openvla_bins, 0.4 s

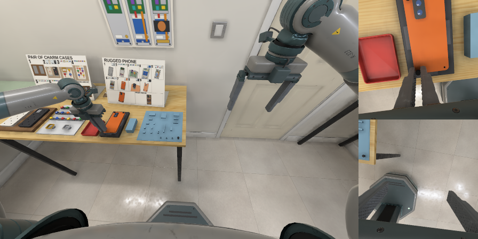R 255 -46 433, 0 66 75, 100 4 -3, 128. L -426 51 665, 0 66 75, 100 3 -2, 11. Base. Camera 1382, 0 -66 -75

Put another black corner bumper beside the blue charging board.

128 128 128 128 128 128 255 128 130 130 128 128 128 17 128 128 128
